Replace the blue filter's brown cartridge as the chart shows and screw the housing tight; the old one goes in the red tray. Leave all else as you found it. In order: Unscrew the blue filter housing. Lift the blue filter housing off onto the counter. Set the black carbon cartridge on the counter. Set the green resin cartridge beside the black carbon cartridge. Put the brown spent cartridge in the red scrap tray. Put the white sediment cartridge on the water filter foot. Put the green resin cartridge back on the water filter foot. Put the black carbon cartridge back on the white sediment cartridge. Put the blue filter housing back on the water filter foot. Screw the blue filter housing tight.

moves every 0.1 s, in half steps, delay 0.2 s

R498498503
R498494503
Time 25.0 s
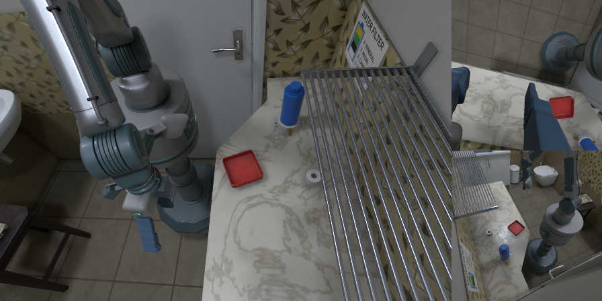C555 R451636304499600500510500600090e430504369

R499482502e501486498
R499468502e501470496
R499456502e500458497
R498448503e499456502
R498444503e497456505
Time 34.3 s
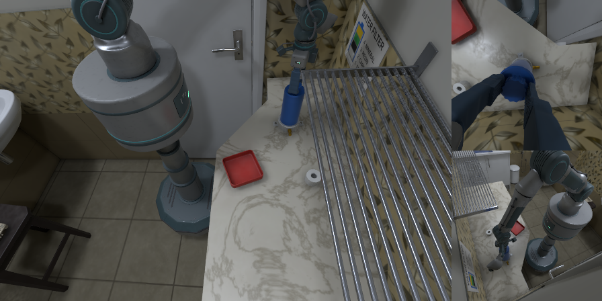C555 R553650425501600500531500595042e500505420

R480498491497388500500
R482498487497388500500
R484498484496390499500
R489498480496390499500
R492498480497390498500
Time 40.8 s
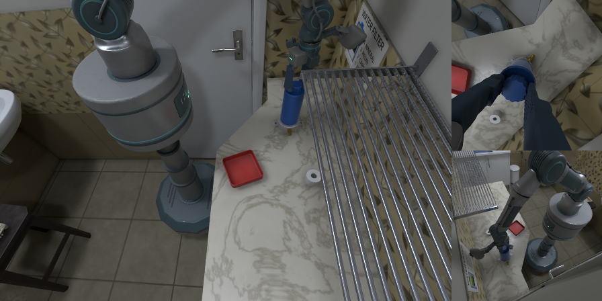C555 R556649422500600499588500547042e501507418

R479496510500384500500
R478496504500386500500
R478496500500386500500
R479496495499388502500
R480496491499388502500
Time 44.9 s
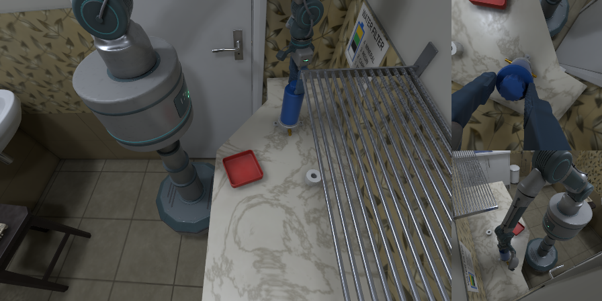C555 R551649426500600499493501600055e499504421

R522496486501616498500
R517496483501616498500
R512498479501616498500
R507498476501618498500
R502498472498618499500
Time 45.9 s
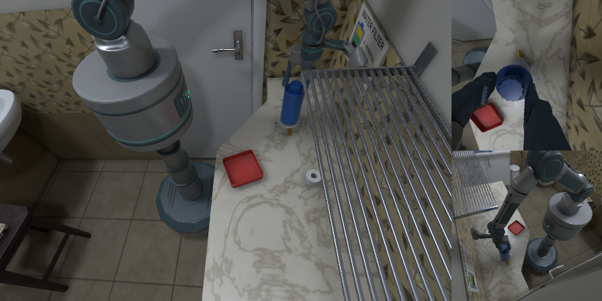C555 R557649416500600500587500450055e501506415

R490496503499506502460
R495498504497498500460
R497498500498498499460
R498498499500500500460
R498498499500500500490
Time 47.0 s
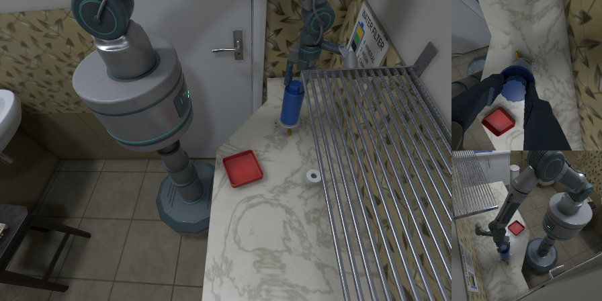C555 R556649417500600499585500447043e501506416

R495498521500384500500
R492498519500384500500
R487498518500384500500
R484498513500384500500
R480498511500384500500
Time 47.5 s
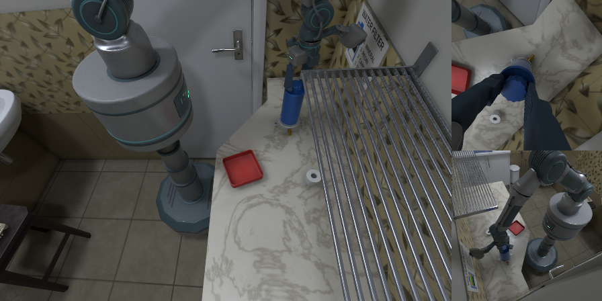C555 R556649422500600500588500547043e501506419

R478498507500384500500
R477498501498384499500
R478498497498386499500
R479498492497388500500
R481498489497388500500
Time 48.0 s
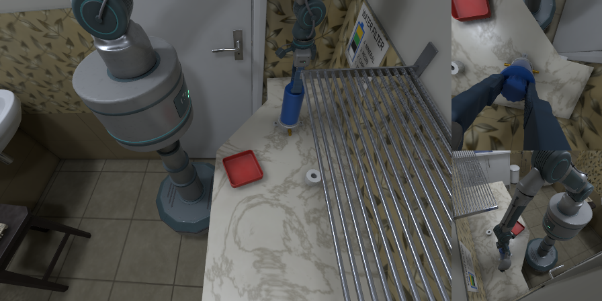C555 R551648425501600500499500600043e499504420

R483498486497390500500
R488498482496390499500
R490498479496390499500
R495498479496390499500
R499498477494392498500
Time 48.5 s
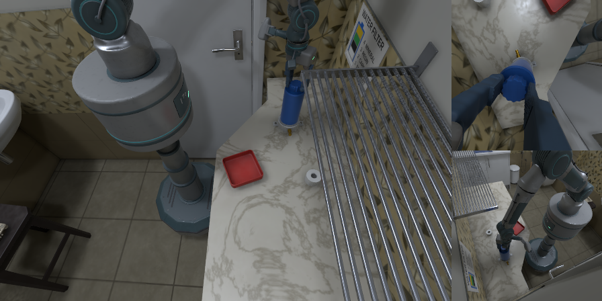C555 R547648422500600502413499550043e498502418

R503498478495392497500
R507498480497390498500
R510498482498398496500
R510498485498410496500
R509498491498436496500
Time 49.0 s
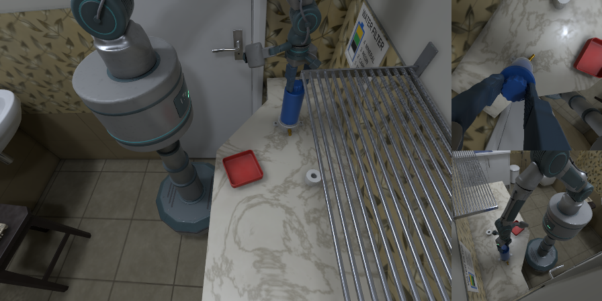C555 R547648417499600501413499451043e498502415

R503498495498470496500
hold
hold
R498498499500502497512
hold
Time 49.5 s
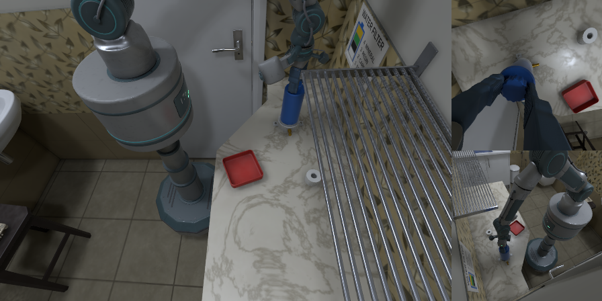C555 R549648415499600500445499416043e498502414

hold
R498498499501500498500
hold
hold
R497498500500506500500
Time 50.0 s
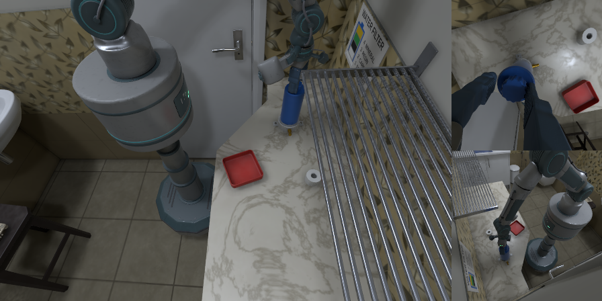C555 R549648415500600500445500417055e498502414

R490498500500534500500
R482498505500566500500
R480498511500590500500
R485498519501602498500
R490498522501608498500
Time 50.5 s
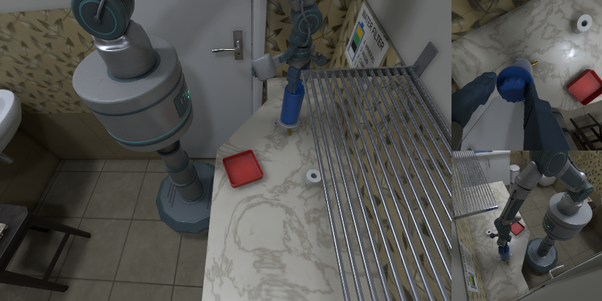C555 R547648415500600500426500433055e498502415

R494498523502608501500
R501496523502608501500
R506498523503608500500
R508498520503608500500
R512498518503610500500
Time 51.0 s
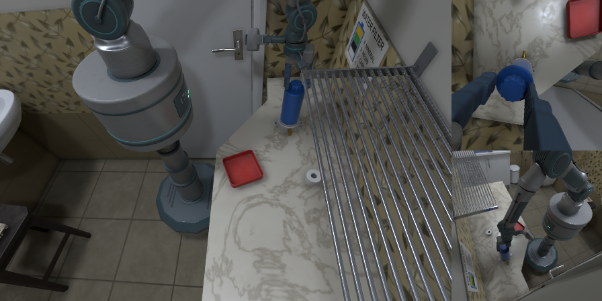C555 R546648421500600499403500525055e497501419

R517498514501610498500
R519498511501610498500
R521496505501612498500
R523496499503614500500
R523496494503614500500
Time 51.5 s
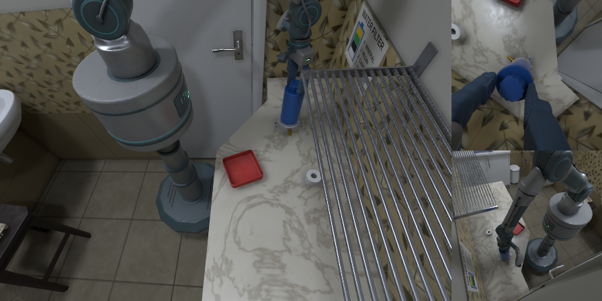C555 R549648426500600499462501592055e499503421

R522498489501616498500
R519498484500616497500
R514496480501618498500
R509496477500618500500
R506498475500618500500
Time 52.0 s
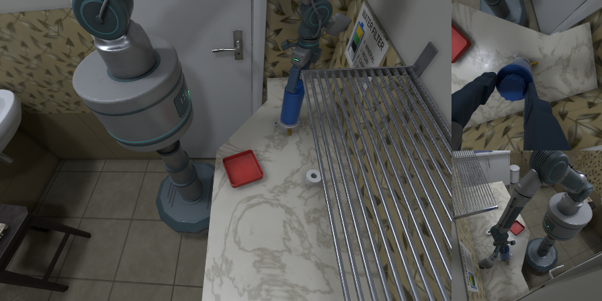C555 R556648424500600500572500570055e501506420

R501498474498618499500
R494498474498616499500
R490496476500604500500
R488496482500584500500
R489498492500548500500
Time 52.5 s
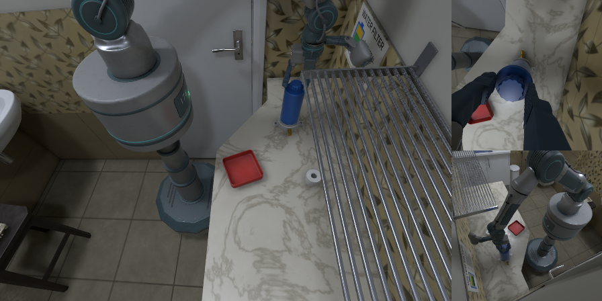C555 R558648418500600500594500467055e501506416

R490498503498516499460
R494498505498500499460
R496498502500498500460
hold
R498498499500500500460
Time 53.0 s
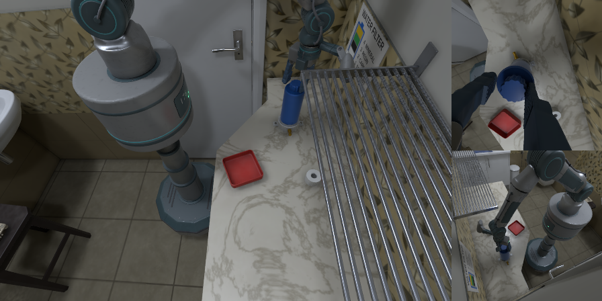C555 R556648416501600500574499433055e500505415

R498498499500500500490
R498498499500494500490
R502496504500464500490
R505496511500430500500
R504496515499404502500
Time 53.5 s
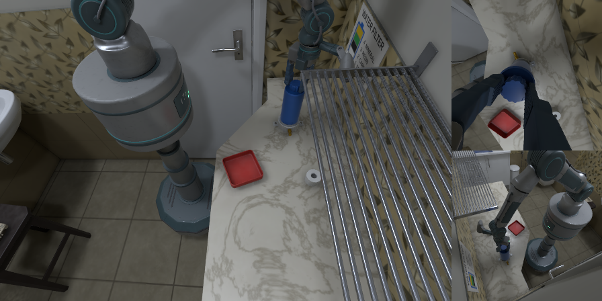C555 R556648416501600500575499434043e500505415

R502496518499390502500
R498496520500384500500
R493496520500384500500
R490496518500384500500
R485496514500384500500
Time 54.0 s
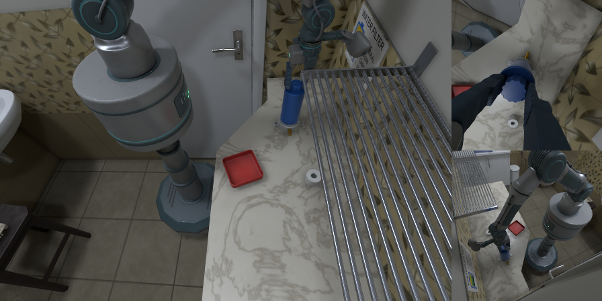C555 R557648421501600499599500516042e501506418

R482498512499384502500
R480498508499384502500
R478498504497384500500
R478498500497386500500
R479498495497386500500
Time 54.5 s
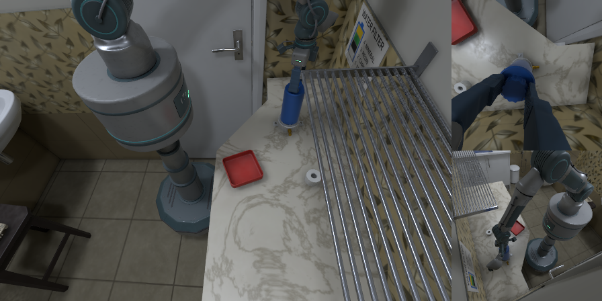C555 R553648425501600500532500595042e499504420

R480498491497388500500
R482498487496388499500
R484498484496390499500
R489498480496390499500
R492498480497390498500
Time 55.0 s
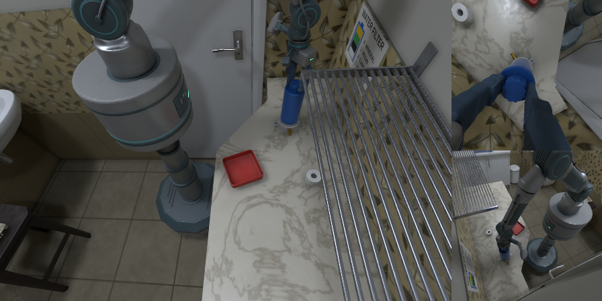C555 R548648424500600501432499574042e498502419

R498498479495392497500
R500498478495392497500
R505498479498390496500
R508498481498392496500
R510498485498404496500
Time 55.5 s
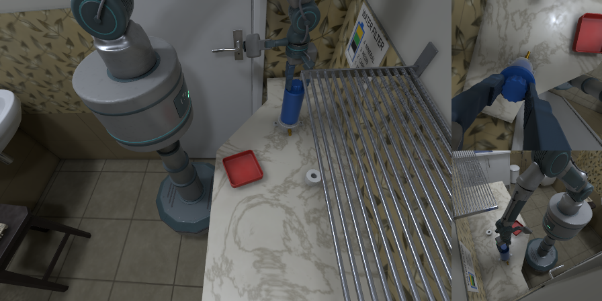C555 R546648419499600501402499480042e498501416

R510496490498422496500
R505492493500454497500
R501488498
R498488499
R496494499500500497500
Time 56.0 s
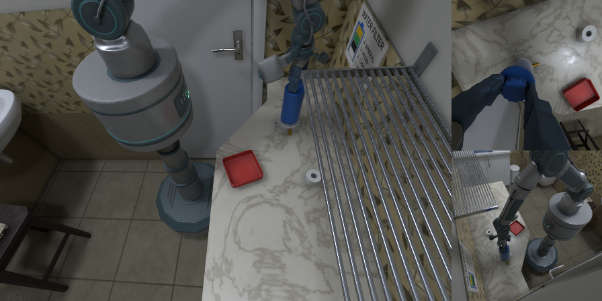C555 R549647415499600500444499417042e498502414

hold
hold
R498474499
R498450499
R497422500
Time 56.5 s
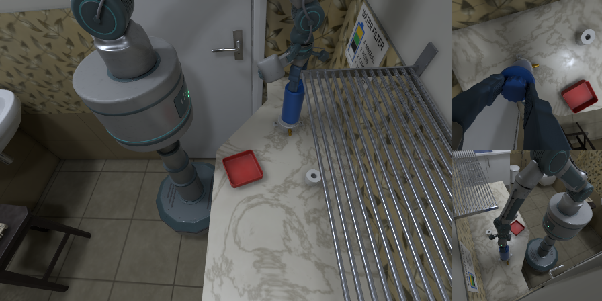C555 R549647415500600499445500416042e497501415

R494406501
R497398500
R498398499
R498400499
R500404503502502501500
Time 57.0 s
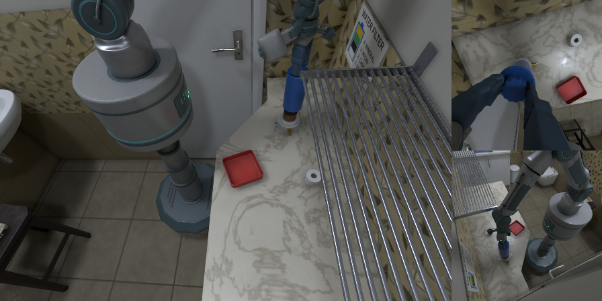C555 R548627415501600499445500416042e487489414

R510424514502516501500
R524448529500532500500
R545476551500556500500
R560500568501574498500
R556532571501582498500
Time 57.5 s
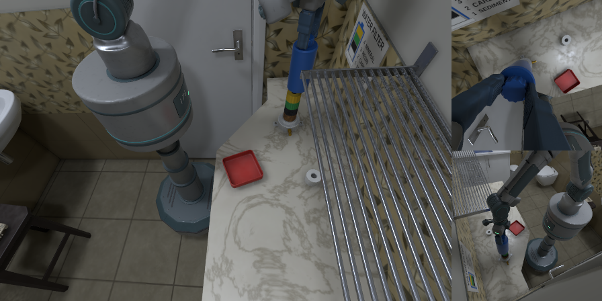C555 R551605418500600499435499424042e477481416

R544558560503580500500
R526582540504570498500
R512598521502558497500
R505604513501552498500
R504604512503552500500
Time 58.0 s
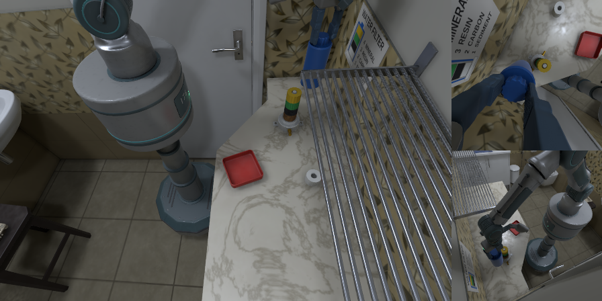C555 R565616434499600499401499484042e490493424

R506604512501548498500
R505600511501542498500
R501588506501528498500
R500572500501512498500
R497546498
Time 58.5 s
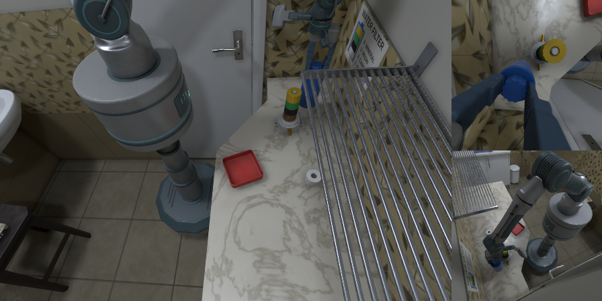C555 R567645438500600499404500530042e503510428

R497522498
R497510498
R497508498
R498504499
hold
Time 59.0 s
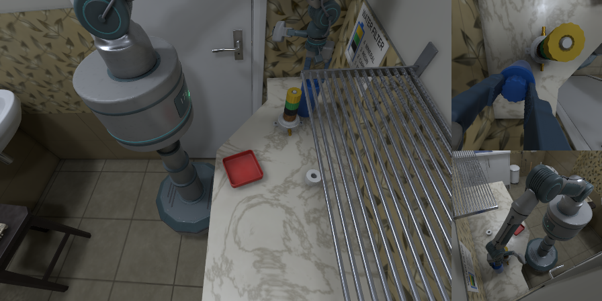C555 R567657438500600500406500535042e507519428

hold
R498500499501500498514
hold
hold
R498500499
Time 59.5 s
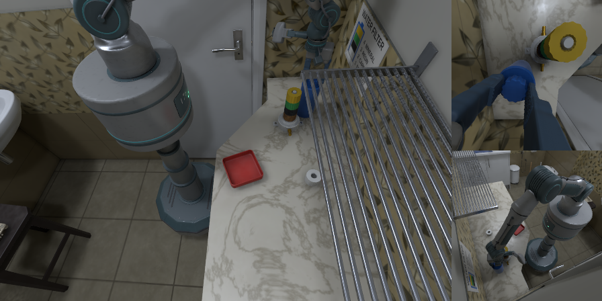C555 R567658438500600500406500535042e507520428

hold
hold
R494492498
R491488499
R492478501
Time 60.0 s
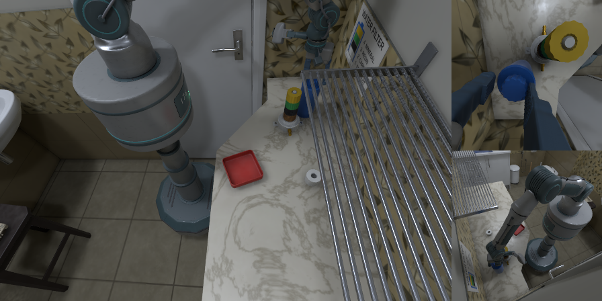C555 R567658438500600500406500535057e507520428

R494466501
R493456500500510500500
R493452500500526497500
R490462500502548494500
R486480502506572492500
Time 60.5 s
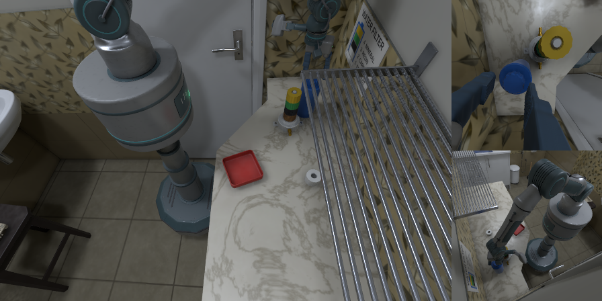C555 R566651439501600500408501540057e505514428

R486494502507588490503
R488498499510594490500
R488496496511586491500
R482494490510566490500
R471496482509542484503
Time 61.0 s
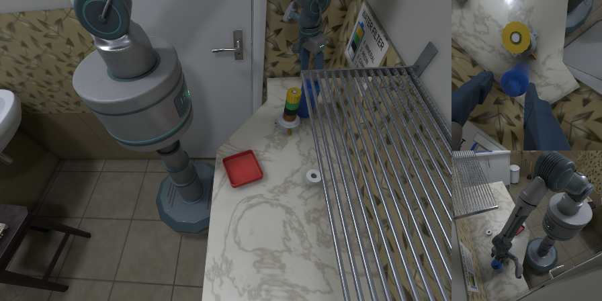C555 R563647439510600501458503591060e500507428

R452496474507518476500
R429500465507506469504
R415502458506504463500
R421516459507504456505
R440536468506504450500
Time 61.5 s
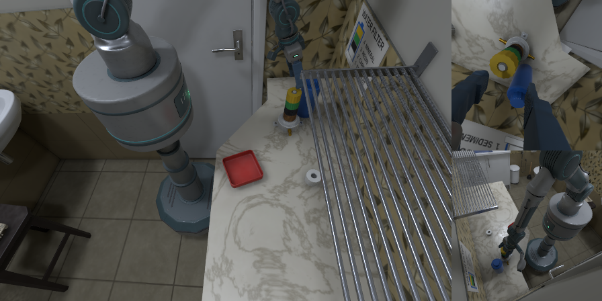C555 R551647434531595505485500599067e495499425

R456552476506504450504
R473566483507504449500
R481572489507502449500
R483560493504502456500
R488540496503502468500
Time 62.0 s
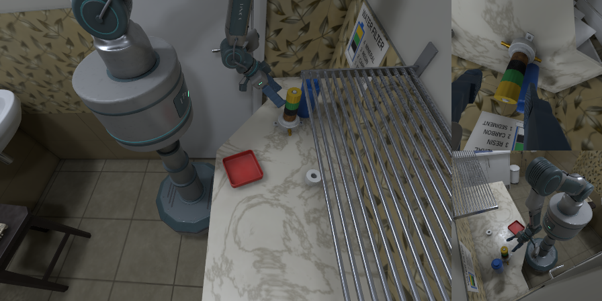C555 R538660427569572508488500599076e506515423

R493520500503500482500
R498506499500500493503
R500498497
hold
hold
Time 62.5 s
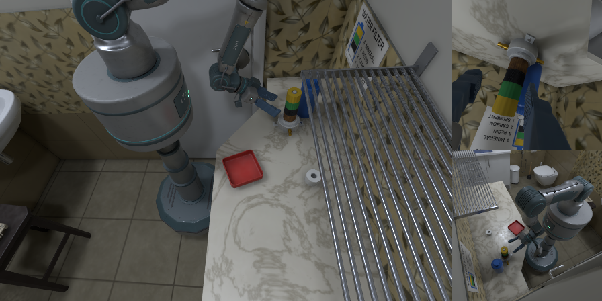C555 R536668427582557509489501599077e515542424

hold
R513506502503500500495
R529514503503500500492
R541520504
R545520505500500500491
R545518505
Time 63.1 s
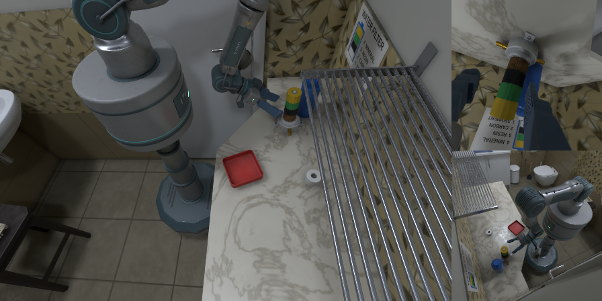C555 R539670427582557509489500599078e516543424

R544514504500500500495
R533510499
R521506495
R509500494
hold
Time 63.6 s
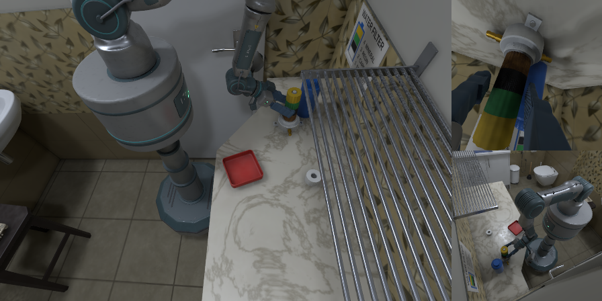C555 R551675428582557509489500599064e516545424

hold
R498498499500502500460
R498498499500502500460
R497498500500500500460
hold
